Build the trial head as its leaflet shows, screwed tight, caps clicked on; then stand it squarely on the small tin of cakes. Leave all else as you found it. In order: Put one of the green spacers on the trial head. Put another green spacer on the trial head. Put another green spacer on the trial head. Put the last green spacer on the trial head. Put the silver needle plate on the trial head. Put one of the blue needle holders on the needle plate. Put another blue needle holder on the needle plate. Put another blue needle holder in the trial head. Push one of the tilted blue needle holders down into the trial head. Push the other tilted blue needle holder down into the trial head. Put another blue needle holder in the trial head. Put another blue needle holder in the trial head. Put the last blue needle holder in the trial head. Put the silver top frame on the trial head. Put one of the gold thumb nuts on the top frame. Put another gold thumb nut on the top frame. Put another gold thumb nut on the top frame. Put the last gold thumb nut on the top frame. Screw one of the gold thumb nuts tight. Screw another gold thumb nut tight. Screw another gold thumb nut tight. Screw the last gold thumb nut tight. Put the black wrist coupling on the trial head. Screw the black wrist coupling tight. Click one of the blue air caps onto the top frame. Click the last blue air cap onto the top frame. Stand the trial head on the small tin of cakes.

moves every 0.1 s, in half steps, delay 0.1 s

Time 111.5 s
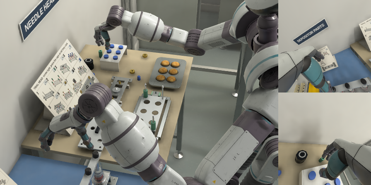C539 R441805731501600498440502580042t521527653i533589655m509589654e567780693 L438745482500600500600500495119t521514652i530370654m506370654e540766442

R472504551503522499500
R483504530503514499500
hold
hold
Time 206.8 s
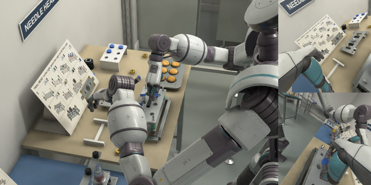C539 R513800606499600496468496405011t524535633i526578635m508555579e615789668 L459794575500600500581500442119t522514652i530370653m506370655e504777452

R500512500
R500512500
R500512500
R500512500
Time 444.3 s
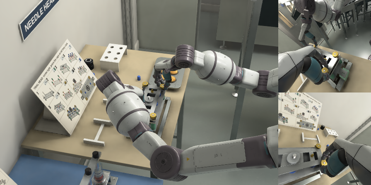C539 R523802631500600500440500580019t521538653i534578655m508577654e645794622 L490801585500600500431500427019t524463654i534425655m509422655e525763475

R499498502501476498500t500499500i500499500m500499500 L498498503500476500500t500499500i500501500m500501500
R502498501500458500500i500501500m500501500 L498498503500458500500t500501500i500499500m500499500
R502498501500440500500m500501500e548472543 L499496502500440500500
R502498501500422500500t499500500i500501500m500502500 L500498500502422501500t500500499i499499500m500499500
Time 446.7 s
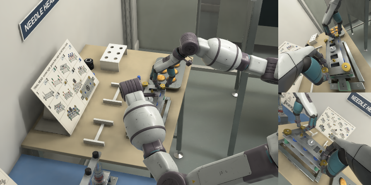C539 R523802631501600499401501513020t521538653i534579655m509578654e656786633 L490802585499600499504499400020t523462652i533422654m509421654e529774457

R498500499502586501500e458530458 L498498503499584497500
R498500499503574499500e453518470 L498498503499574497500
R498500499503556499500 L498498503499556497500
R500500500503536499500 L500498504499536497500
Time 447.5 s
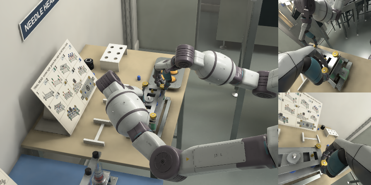C539 R523802631500600500440500580019t521538653i534578655m509578654e644794621 L490802584500600500431500427020t523462653i534423654m509421654e524762474

Rt503511497i499494498m500496498 Lt497489497
Rt503513497i498493498
R499500502500498500500t502508498i499496499m500497499 L500498504500496500500t498493498i499503499m500503499
R499498502500488500500t500501500i500499500m500499500 L500498504500486500500t500499500i500501500m500501500
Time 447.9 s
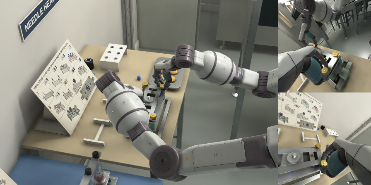C539 R523802631500600500440500580020t521538653i534578654m509578654e644794621 L490802585500600500431500427020t523462653i534423654m509421654e524762474

R499498502500472500500t500499500i501500500m500501500 L501496503500472500500t501500500i500499500m500499500
R499498502502452501500i500501500 L501496503500454500500t501500500
R499496502502436501500t500500499m500502500 L502498501502436501500t500500499i500499500m500499500
R501498503500422500500t500500499i500502500 L502498501502422501500i500499500m500498500
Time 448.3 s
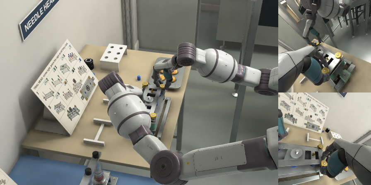C539 R523802631500600501425500566023t521535653i534579654m509579654e649792625 L490801585500600499448499415024t523465653i534421654m509421654e525765469

R501498503497414501500t499497500i500504500m500504500 L503498499502414501500t500503500i500496500m500495500e525550447
R502498504497410501500t499493500i500507500m500507500 L503500499502412501500t499506500i500493500m500494500e541566469
R502500504497410501500t500494500 L503502499502410501500t499507500
R501502503497408501500t500497500 L502502501502408501500t499504501m500497501
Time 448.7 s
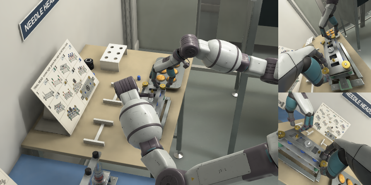C539 R523801631501600501402501518028t521533653i534582655m509582654e656783635 L490801585500600499499499400028t523466653i534419654m509417654e530775459

R498500503497408501500 L500500500501408503500i500498501
R498502503497414501500 L503502499501414503500
R500504500497424501500 L502502501498424503500t499498500
R500502500498442499500t500504500i500496500m500497500 L502502501498442503500t499494500i499504500m500504500
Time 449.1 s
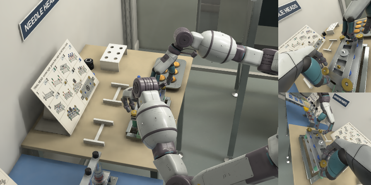C539 R524802632500600501416501446038t521529653i534587655m509587654e651775641 L490801585501600501568500427039t522472654i534413655m509413655e537785461

R500502500498460499500t500508500i500492500m500494500 L502504501498462503500t500491500i499507500m500507500
R500502500498484499500t500510500i500490500m500491500 L503504499497486501500t500490500i500510500m500510500
R498500499498508499500t500511500i499489500m500489500 L501502498497508501500t500490500m500511500
R500500500499532497500t500502500i499499500m500496500 L498500499499532502500t500500499i500507500m500501500
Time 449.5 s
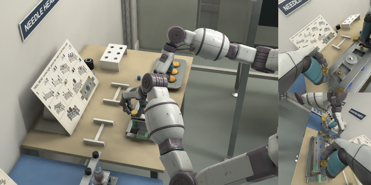C539 R524802632499600500436500423024t521536653i534580655m509581654e645773641 L490801585501600501587500450024t521464654i533420655m509420655e541787467

R500500500500554500500i499498499m500501500 L500502500499554502500t500495498i500503499m500502498
R500500500500572500500t502507498i499496499m500499499 L498502499500572500500t500489497i499504498m500505497
R500500500500584500500t503512497i499493498m499495498e550528489 L498502499499584497500t500484496i499505498m500507497
R500498500501590503500t503515496i499492498m499493497 L497500498501590498500t500483496i499506498m499508498
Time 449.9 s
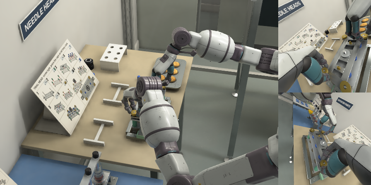C539 R524802631501600500413501451022t520536653i534578655m509579655e652775641 L490801585499600499563500423020t522463653i534424655m509421655e537784461

R500498500501592503500 L496500500501592498500t500485496
R500498500501592503500i499491497m500493497 L497500501502592497500t499485496i499507498
R499500502502594501500t505514497 L496500502500592496500m500507497
R498500499502592501500m500494498 L496500502499592497500
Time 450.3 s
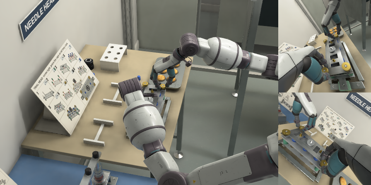C539 R524802631501600499401501516019t518538653i535577655m509577654e657782636 L490801585499600499501499400019t524462654i534423655m508423655e530775459

R498498499502584501500 L496500502501584498500
R498498499502572501500t509515496 L499500502501572498500t495485496m500505498
R500500500503552499500 L499500502499552497500
R500500500502534497500 L499500502498532499500
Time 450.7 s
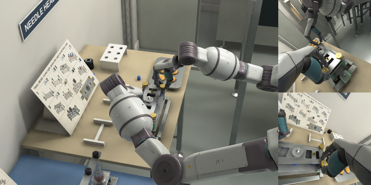C539 R523802631499600499428500570018t517538653i535575654m509578654e649791626 L490801585499600501443500418018t526462654i534423655m508424654e526766470

R499500502502518497500 L501500503498516499500t493486495
Rt510514496i497493498m500493497
L501500503
L501500503500502500500
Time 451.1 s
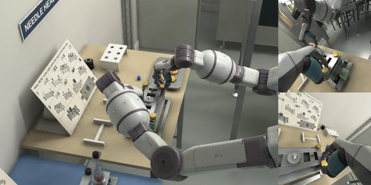C539 R523802631500600500440500580018t517538653i535575654m509578654e645792623 L490802585500600500432500427018t525462653i534423655m508423654e525763475

Lt492486496m501505498
Rt511515497
hold
Rt511522494i497489497m499490496 Lt493478493i498511497m500508497
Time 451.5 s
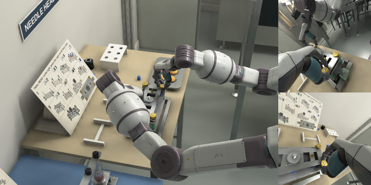C539 R523802631500600500440500580019t518538653i534576654m509577654e645792623 L490801585500600500432500427019t524462653i534423655m509423654e525763475

Rt512527491i497487496m499487495 Lt494473491i498513496m500510496
R499500502500508500500t512527491 L501500503500508500500t494473490
R500502500500520500500i497486495 L501502503500520500500m500511495
R500504500500528500500 L501502503500528500500
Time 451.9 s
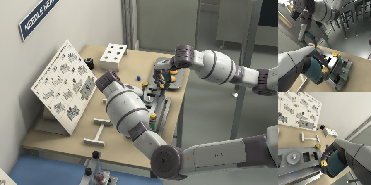C539 R523802631500600500441500581018t519538653i534576655m509576654e644792623 L490801585500600500431500428018t523461653i535424655m509423654e525762475

R500504500500528500500 L501502503500530500500
R500504500500522500500 L501502503500524500500
R500504500500514500500
Rt514527491
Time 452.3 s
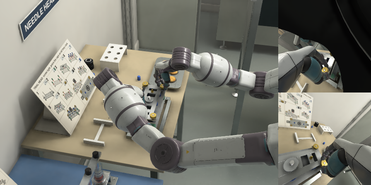C539 R523802631499600500457499590017t517538653i535576655m509577654e640794619 L489802585500600501419500442018t524461653i535423655m509423654e525759481

L501502503
hold
L501502503500498500500t496487496i499507498m500505498
L501500503500490500500t501500500i500501500m500501500
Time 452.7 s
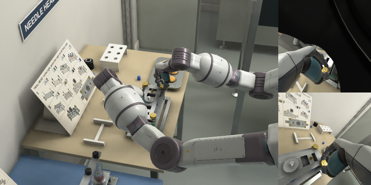C539 R523802631499600500458499591017t517538653i535576655m509577654e640794619 L489802585500600500419500442018t524461653i535423655m509423654e525759481

Rt515527490 L501500503499476502500t500501500i500499500m500499500
L501500503499458502500
L500500500500440500500t499500500i499499500m500499500
R499502502 L500500500503424499500i500498500m500499500
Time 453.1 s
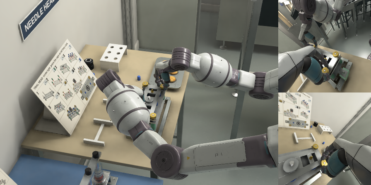C539 R523802631499600500457499591017t518538653i535576655m509577654e640794619 L490801585500600499435499424022t524464654i535422655m509422654e525762476

L502500501502414501500t501503500i500494500m500495500e528568435
L503500499502408501500t500507499i499489499m500491500e540574449
Rt516527491i496486495 L503500499502406501500t499507499
L500498500503406502500t498504500m500496500
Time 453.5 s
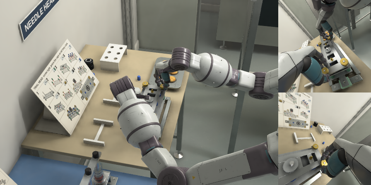C539 R523802631499600500458499591017t519538653i535576655m509576654e640795619 L490801585501600499495499400034t523469653i534414654m509415654e530775463

L502502501501406503500i500500501
L502504501501408503500
L503502502501414503500i500502500
Rt503526491 L503500502501426503500
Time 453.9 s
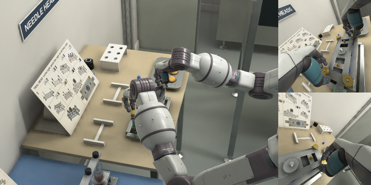C539 R523802631500600500458499591017t529539653i534575654m508576654e639794619 L490801585501600500560500420039t522472654i534412655m509413654e537785461

L502502501498440503500t500496500i500503500m500502500e519512534
Rt502526491 L502502501498458503500t500493500i500506500m500505500
L500504500499474502500t500490500i500509500m500509500
Rt501526491 L502504501497488501500t499489500i500511500m500510500
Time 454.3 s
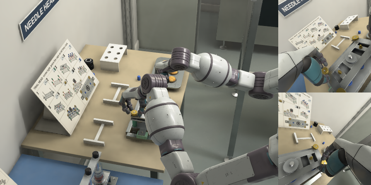C539 R523802631499600500458499591017t528539653i533575654m508576654e639794619 L490801585500600501586500449030t522467654i534417655m509416654e542788467

L500504500497498501500t500494500i500505500m500505500
L500504500499508502500t500498499i500501500m500501500
Rt500525491i498487496m500487494 L500504500499520502500t501488496i499504498m500505497
R502502501 L498504499500536500500t502478492i498509496m499510495e481488471
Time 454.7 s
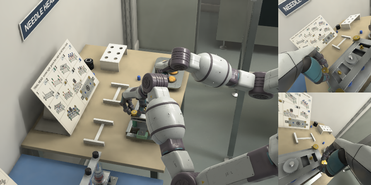C539 R523802631499600500458499591017t528539653i533575654m508576654e639794619 L490801585500600500587500450022t522464654i534422655m509421655e543789468

Rt499525491 L498504499500548500500t502472490i498513495m499513494
L497502501500554500500i498512496
Rt498525491 L497502501500552500500t499475491i498513496
L499502502501540498500t497475491m500510496
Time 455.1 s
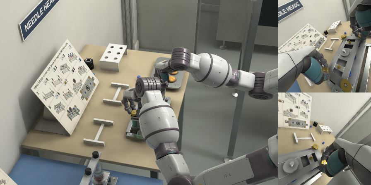C539 R523802631499600500458499591017t527539653i534575655m509577654e639794619 L490802585499600500563500422017t527461653i534422654m508424653e538785462

L501502503501526498500t495475491
Rt497525491 L501502503501514498500
Lt492476492m501508497
hold
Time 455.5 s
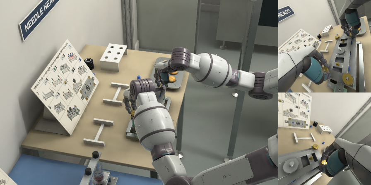C539 R523802631499600500458499591017t527539653i534575655m509577654e639794619 L490802585500600500550500414016t528460653i534422654m508425653e536783459

Rt496525491
L501502503t491476491
hold
Rt495525491 Lt489475491
R501500503
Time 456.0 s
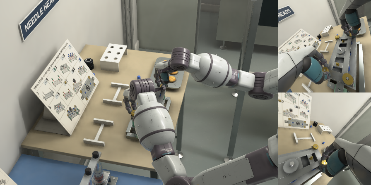C539 R523802631499600500459499591017t526539653i534575655m509577654e639794619 L490802585500600500550500414017t528460653i534423654m508424653e536783459

Rt496520494i498490497m500489496
Rt498508498i499496499m500496498 Lt488476491
Rt501500500i500501500m500501500
R502502501
Rt500500499i500501500m500501500
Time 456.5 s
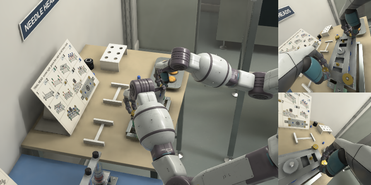C539 R523802631500600500459499591019t526538653i534576655m509578654e639794619 L490802585500600500551500414017t527460653i534423654m508424653e536783459

Rt499499500i500501500 Lt487475490
Rt499498500i500502500m500502500
Rt498494500i499508499m500507500
Rt496490500i499511499m500511500
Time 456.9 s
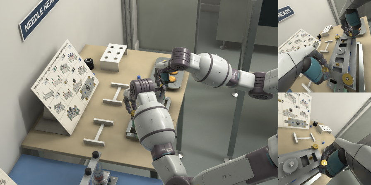C539 R523802631500600500459500591024t526536653i535579655m509580654e639794619 L490802585500600500551500414017t526461653i534423654m508424654e536783459

Rt496494500m500507500
Ri500503500m500502500
Rt498500500
hold
R499500502
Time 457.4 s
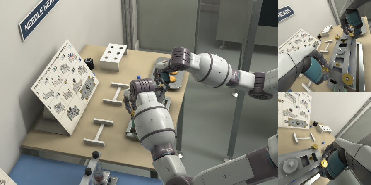C539 R523802631500600500458499591039t522528653i534588654m509588654e639794619 L490802585500600500551500414017t525461653i534423654m508424654e536783459

R499498502
R500496500
R500496500
R500488500
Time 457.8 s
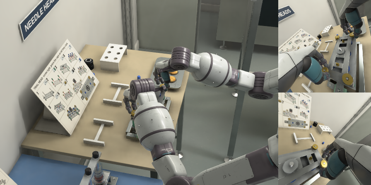C539 R523801631500600500458499591039t522528653i534588654m509587654e639794619 L490802585500600500551500414017t525461653i534423654m508424654e536783459

R499480502
R499478502
R500482500
R500490500
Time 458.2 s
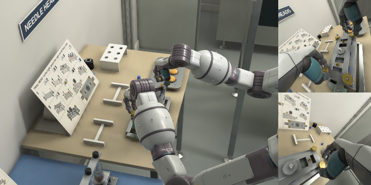C539 R523797631499600500459499591039t522528653i534588654m509587654e638793619 L490802585500600500551500414017t525461653i534423654m508424654e536783459

hold
hold
Lt488475490
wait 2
R499502502
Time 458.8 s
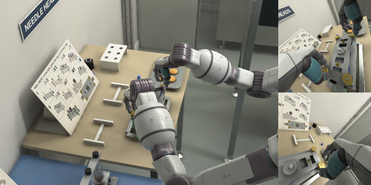C539 R523796631500600500458499591039t522528653i534588654m509587654e637793620 L490802585500600500551500414017t524461653i534423654m508423654e536783459

hold
hold
R499500502
R497500501e504478527
Re511456553
